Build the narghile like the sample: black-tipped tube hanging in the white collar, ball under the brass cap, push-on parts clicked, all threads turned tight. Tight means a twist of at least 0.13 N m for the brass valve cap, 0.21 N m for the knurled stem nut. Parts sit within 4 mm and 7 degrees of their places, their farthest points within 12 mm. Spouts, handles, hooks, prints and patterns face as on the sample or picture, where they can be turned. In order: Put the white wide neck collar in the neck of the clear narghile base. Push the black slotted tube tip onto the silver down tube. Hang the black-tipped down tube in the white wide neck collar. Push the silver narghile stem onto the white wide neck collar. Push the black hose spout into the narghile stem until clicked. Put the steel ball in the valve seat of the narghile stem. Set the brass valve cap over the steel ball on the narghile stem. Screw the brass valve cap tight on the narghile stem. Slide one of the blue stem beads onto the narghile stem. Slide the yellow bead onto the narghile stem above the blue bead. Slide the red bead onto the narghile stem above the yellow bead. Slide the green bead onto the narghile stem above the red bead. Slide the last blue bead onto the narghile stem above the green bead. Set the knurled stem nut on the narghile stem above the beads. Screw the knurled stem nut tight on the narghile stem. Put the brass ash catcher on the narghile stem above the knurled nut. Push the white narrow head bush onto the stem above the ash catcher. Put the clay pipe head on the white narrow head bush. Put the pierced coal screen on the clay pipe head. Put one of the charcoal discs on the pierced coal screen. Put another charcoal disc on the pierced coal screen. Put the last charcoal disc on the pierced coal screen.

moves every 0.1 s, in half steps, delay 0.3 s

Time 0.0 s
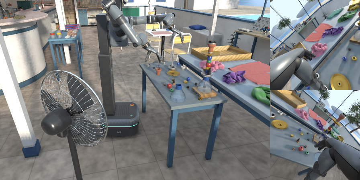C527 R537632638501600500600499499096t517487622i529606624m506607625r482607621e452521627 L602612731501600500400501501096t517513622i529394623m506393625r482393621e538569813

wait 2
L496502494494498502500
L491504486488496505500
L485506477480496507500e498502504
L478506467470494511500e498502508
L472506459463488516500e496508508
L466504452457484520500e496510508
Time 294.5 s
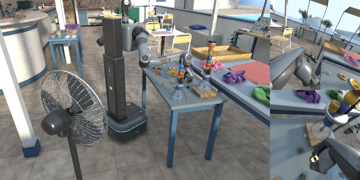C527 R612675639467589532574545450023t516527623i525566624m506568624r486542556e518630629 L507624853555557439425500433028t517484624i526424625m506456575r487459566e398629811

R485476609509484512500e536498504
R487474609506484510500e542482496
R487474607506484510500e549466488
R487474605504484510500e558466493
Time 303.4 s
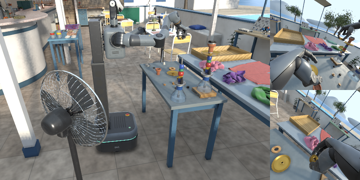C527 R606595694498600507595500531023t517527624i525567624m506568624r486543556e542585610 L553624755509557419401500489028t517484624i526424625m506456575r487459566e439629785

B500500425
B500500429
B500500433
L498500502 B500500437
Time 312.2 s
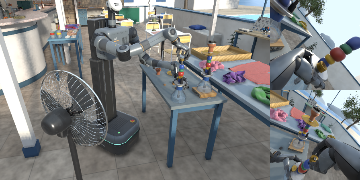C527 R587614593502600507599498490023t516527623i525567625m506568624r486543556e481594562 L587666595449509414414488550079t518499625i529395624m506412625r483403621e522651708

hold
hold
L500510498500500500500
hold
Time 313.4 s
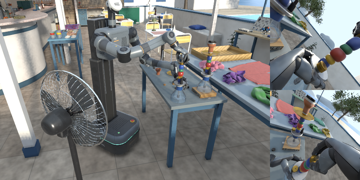C527 R587619593504600506593498464023t515527623i525566625m506568624r486543556e481597563 L586666595449509414414488550080t519499625i529395624m506412625r483403621e522651707

R504500502498510500500t500499500i500501500m500501500 L500508500
Rt500499500i500501500m500501500
Rt500498500i500502500m500502500
R502502500i500503500m500502500
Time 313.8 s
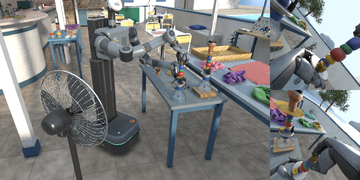C527 R587619593506600505582498442025t515526623i525566625m506569624r486543556e485597567 L586666595449509414414489550080t519499625i529395624m506412625r483403621e522651707

Rt501495500i501506500m500505500r500499502
Rt501496500m500504500r500499505
Rt501497500m500502500r500499505
Rt501499500m500499500r500499505
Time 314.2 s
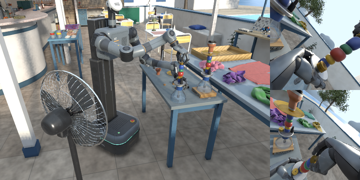C527 R588619593506600504581498442029t515524624i525569625m506571624r486543556e485597567 L586666595449509414414489550079t519499626i529395624m506412625r483403621e522651707

Rm500499500r500499505
Rr500499504
R502502496r500499503
Rr500499502
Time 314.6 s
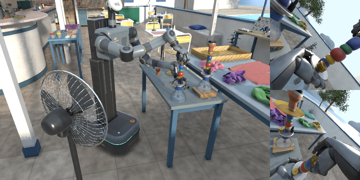C527 R588619593506600504581498442036t516520624i526573625m506573624r487542562e485597567 L586666595449509414414489550079t519499626i529395624m506412625r483403621e522651707

hold
hold
R502502496502462502500
R502504494502420504500
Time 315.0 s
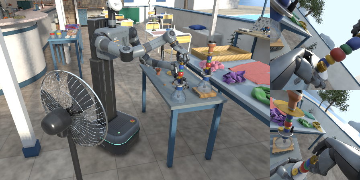C527 R588619593506600504581498442036t517520624i526573625m506573624r487540566e485597567 L586666595449509414414489550079t519499626i529395624m506412625r483403621e522651707

R500502494502400504500
R502500498502394500500
R504500500502394498500
R504500500502396500500t500502500i500498500m500498500
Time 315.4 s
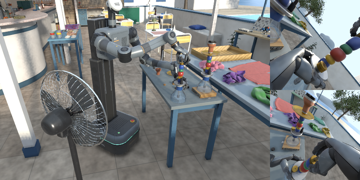C527 R588620593501600506597500477036t517520624i526573625m506573624r487540567e482597564 L586666595449509414414489550079t519499626i529395624m506412625r483403621e522651707

R504498502502402500500t500505500i500495500m500493500
R502498502502412498500m500491500
R502500502502440498500t501500500i500495500m500496500
Rt500499500i500495500m500496500
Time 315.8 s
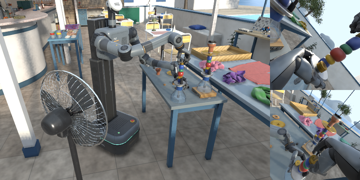C527 R588620593496600505585501552035t517521624i526572625m506572624r487540567e483594565 L586666595449509414414489550079t519499626i529395624m506412625r483403621e522651707

R502502498498522500500i500495500
R502502496498562502500t500507499i500499500
R500502494500586502500t501516497i500497499m500496498r500500498e445528438
R498502496500598500500t502524494i499493497m500492496r500500497
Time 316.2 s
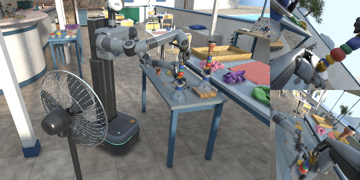C527 R588619593495600505564500577029t517520624i525566625m506565624r487540567e491589574 L586666595449509414414489550079t519499626i529395624m506412625r483403621e522651707

R498502500500604500500t503524493i499490496m500491495
R500502502500608500500t503523494i499487496m500489496r500500497
R500500502498606500500r500500497
R500500502498598500500t504522494
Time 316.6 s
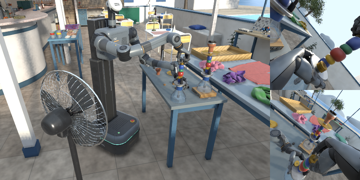C527 R588620592498600507598501521023t516525623i525566624m506564624r487540564e482594562 L586666595449509414414489550079t519499626i529395624m506412625r483403621e522651708

R502500502498574500500t502511497i499494498m500495498r500500499
R502500502500536500500t501500500i500500499m500500499r500500502
R504500502500488500500t500499500i500501500m500501500
R504500502500442502500t501499500i500502500m500502500
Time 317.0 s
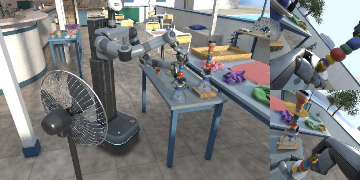C527 R587620592504600506586500449023t515525623i525565624m506563624r487540561e482595564 L586666595449509414414489550079t519499626i529395624m506412625r483403621e522651708

R504502502500412502500t501499500i500502501m500502500e475498473
R504502500502398500500t500498500i500503500m500502499
R502500498502394500500t500496500i500504500m500503499
R504500498502394500500
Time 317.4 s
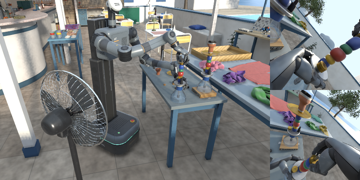C527 R588620593502600506595500468028t515522623i525567624m506566624r487540563e482595564 L586666595449509414414489550079t519499626i529395624m506412625r483403621e522651708

R504500500502398500500t501502500i500496500m500498501r500500503
R504500502502404500500t501502500i500496500m500498501
R502498502502424498500m500497501
R500500502502460498500t501500500i500496500m500496500
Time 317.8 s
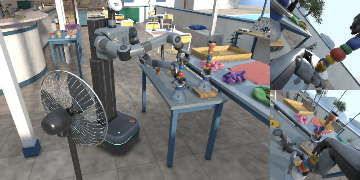C527 R588620593496600506590501544034t515519623i526571624m506569623r487540563e482593563 L586666595449509414414489550079t519499626i529395624m506412625r483403621e522651707

R500502498500502500500t501505500i500499500m500499500 Lt504460498i496529505
R502500496498548502500t501514498i500496499m500496499r500500498
R502502496498578502500t502522495i500493498m500494497r500500497
R498504498500594500500t502524493i499491497m500492496e452536448
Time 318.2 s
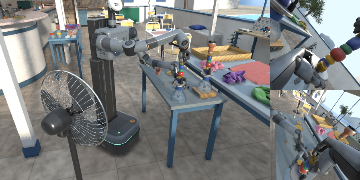C527 R588620593495600505563499578029t517520624i525566624m506565624r487540566e491588573 L586666595449509414414489550079t519499626i529395624m506412625r483403621e522651707

R500502500500602498500r500500497e467536469
R500502500498606500500t503523494i499488497m500491497r500500497
R500502500498606500500
R500500500498602500500t504522494m500490497r500500497
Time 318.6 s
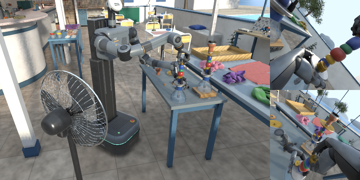C527 R588620592498600507596500529023t516525623i525566624m506564623r487540564e482594563 L586666595449509414414489550080t520499626i529395624m506412625r483403621e522651707

R500500500498588500500t503516496i499491497m500493497
R502502500498552500500t501504499i500497499m500498499r500500501
R502502500500508500500t500499500i500501500m500501500
R502502500500460502500t500499500i500502500m500502500
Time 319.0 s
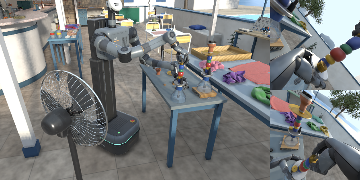C527 R587620592503600506589500455023t515525623i525566625m506564624r487540560e482597564 L586666595449509414414489550080t520499626i529395624m506412625r483403621e522651707

R504502500500422502500t500499500i500502500m500502500e475496471
R504502500502402500500t500498500i500503500m500502500
R502500500502394500500t500496500i500505500m500505500r500500501
R504500500502394500500t501497500m500506500r500500503
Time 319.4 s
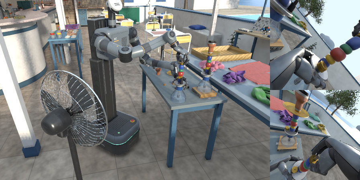C527 R588620592503600506592500461027t515523623i525567624m506566624r487540562e483597565 L586666595449509414414489550080t520499626i529395624m506412625r483403621e522651707

R504498502502396500500t502504500i500497500m500498500r500500505
R504500500502404500500t501507500i500496500
R504500500502414498500m500496500
R502500502502442498500t500501500i500496500m500496500
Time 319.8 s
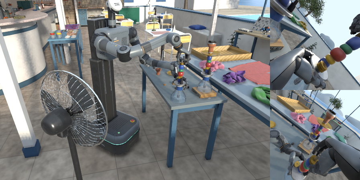C527 R588620593497600506593501537035t516519623i526571624m506571624r487540563e481595563 L586666595449509414414489550080t520499626i529395624m506412625r483403621e522651707

R502500502500480500500t500503499i500500501m500500501
R502502498498526502500t501510498i500497499m500497499r500500499
R502502496498566500500t501519496i500494498m500494498r500500497
R500502496498588500500t502526493i499490497m500491496
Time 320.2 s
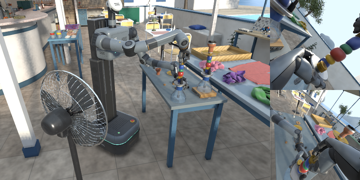C527 R588620593495600505562499578028t517521624i525566625m506566624r487540567e491589573 L586666595449509414414489550080t520499626i529395624m506412625r483403621e522651707

R498500500500600500500r500500497
R500502502500604500500t504524493i499488497m500491497r500500497
R500502502498606500500r500500497
R500502500498604500500r500500497e513496511
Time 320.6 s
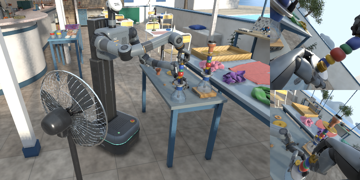C527 R588620592497600506592501538023t516525623i525566624m506564624r487540564e484594565 L586666595449509414414489550080t520499626i529395624m506412625r483403621e522651708

R500500502498600500500t504522494
R502500502498572500500t502511498i500494499m500496499 Lt502460498
Rt499500500i500500499m500500499r500500502
Rt500499500i500501500m500501500r500500502
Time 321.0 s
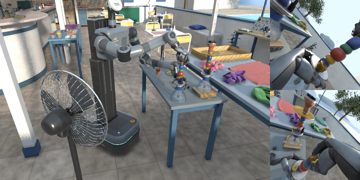C527 R587620592503600507593500462023t515525623i525566625m506564624r487540560e481595562 L586666595449509414414489550080t520499626i529395624m506412625r483403621e522651707

Rt501499500i500502500m500502500
Rt501499500i500502500m500502500
Rt501497500i500503500m500503500
R500502498t501496500i500505500m500507500r500500502
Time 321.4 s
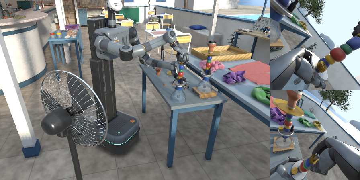C527 R588620592504600506582500442027t514523624i525567624m506565624r487540562e484595566 L586666595449509414414489550080t519499626i529395624m506412625r483403621e522651707

Rt501497500r500500503
Rt501500500r500500504
Rt501501500
R502502498500492500500r500500502
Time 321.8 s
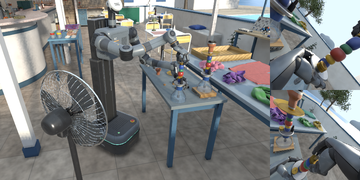C527 R588620592504600506582500443034t515520624i526571625m506570624r487540563e485595566 L586666595449509414414489550080t519499626i529395624m506412625r483403621e522651707

R502502498500458500500
R500502500502422500500
R500502498502402500500
R502500500502396500500
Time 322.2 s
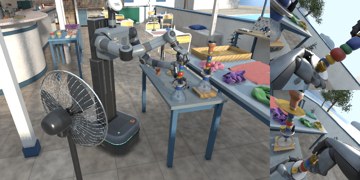C527 R588620593503600506586500448036t516520624i526573625m506573624r487540566e484595566 L586666595449509414414489550080t519499626i529395624m506412625r483403621e522651707

R504500500502396500500
R504498502502396498500t500502500i500498500m500499500
R504498502502404498500t500505500i500495500m500493500
R504498502502412500500t500505500m500490500
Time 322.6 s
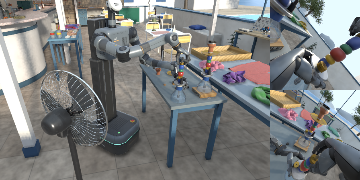C527 R587620592498600506600501509036t517520624i526573625m506573624r487540566e480595561 L586666595449509414414489550080t519499626i529395624m506412625r483403621e522651707

R502500502502434500500t500501500i500495500m500495500
R500500502502468498500t500499500i500495500m500495500
R502500498498512500500t500505499i500499500m500500499
R502502496498552502500t501514497i500496498m500496498r500500498
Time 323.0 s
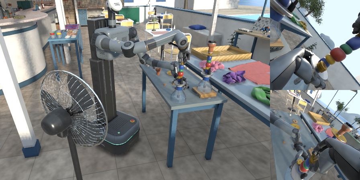C527 R588620593494600505564500577029t517522624i525568625m506566624r487540566e489590571 L586666595449509414414489550080t519499626i529395624m506412625r483403621e522651707

R500502496498578500500t502523495i499493498m500493497r500500497e447530432
R498502498498592500500t503525493i499491497m500490497e447534444
R500502500500598500500i499490497r500500497e462534468
R500502500500604500500i499488497m500488496r500500497
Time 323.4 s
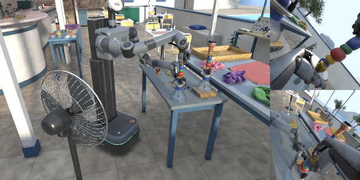C527 R588620592495600505577501564025t516523623i525566624m506565624r487540566e488590570 L586666595449509414414489550080t519499626i529395624m506412625r483403621e522651707

R500502500500606500500
R500502500498602500500r500500497
R500502500498594500500t503518495i499490497m500491496
R500502500498560500500t501507499i500496499m500497499r500501500
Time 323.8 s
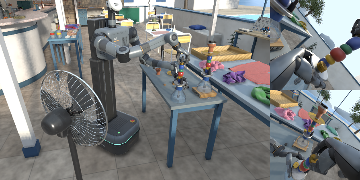C527 R587620592500600507600500494023t515526623i525566624m506564624r487540562e480596561 L586666595449509414414489550080t519499626i529395624m506412625r483403621e522651707

R502502500498518502500t500499500i500501500m500501500r500500502
R502502500500468502500i500502500m500501500
R502502500502428502500t500499500i500502500m500502500
R502502500502404500500t500498500i500502500m500502500
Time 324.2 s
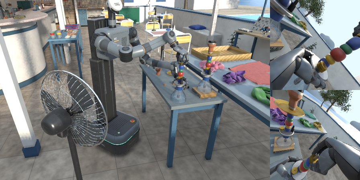C527 R587620592505600506582499443024t515525623i525566625m506565624r487541560e484597566 L586666595449509414414489550080t519499626i529395624m506412625r483403621e522651707

R504500500502392500500t500496500i500505500m500505500
R504500500502390500500t501496500m500506500r500500503
R504500500502392500500t502503500i500498500m500499500r500500505
R504498502502402498500t502507500i500495500m500496500
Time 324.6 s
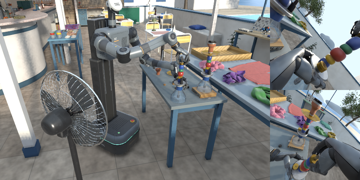C527 R587620592500600507600500496029t515523624i526569625m506568624r487540562e480597562 L586666595449509414414489550080t519499626i529395624m506412625r483403621e522651707

R504498502502410498500t501506500
R502500502500434500500t500501500i500495500m500495500
R502500502500470500500t500503500i500499500m500499500
R502500498500512500500t500511498i500496499m500497499r500500499
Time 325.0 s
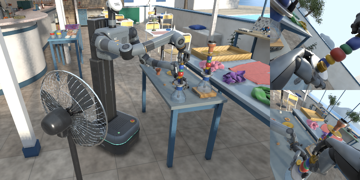C527 R588620593495600505575500567029t517522624i525568625m506568624r487540566e486593567 L586666595449509414414489550080t519499626i529395624m506412625r483403621e522651707

R502502496498552500500t501521495i500494498m500494497r500500497
R500502496498578500500t502527492i499490497m500491496
R500502498500592500500r500500497
R502502498500600500500t503524493i499488497m500490497r500500497e467538471
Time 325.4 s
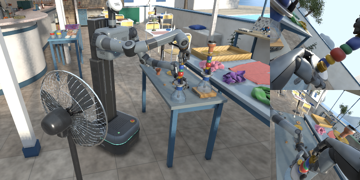C527 R588620593495600505567500574026t517523624i525565624m506565624r487540566e491589573 L586666595449509414414489550080t519499626i529395624m506412625r483403621e522651707

R500502498498606500500r500500497
R500502498498608500500r500500497
R500502498500604500500
R500502498500594500500t503518495i499491497m500493497r500500498
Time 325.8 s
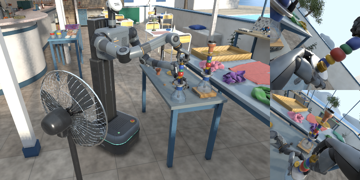C527 R587620592499600507599500513023t516525624i525565624m506565624r487540562e481597563 L586666595449509414414489550080t519499626i529395624m506412625r483403621e522651707

R500502498498558502500t501506499i500497499m500497499r500500501
R500502500498514502500t500499500i500501500m500501500
R502502500500462502500t500499500i500501500m500501500
R502502500500422502500t500498500i500502500m500502500
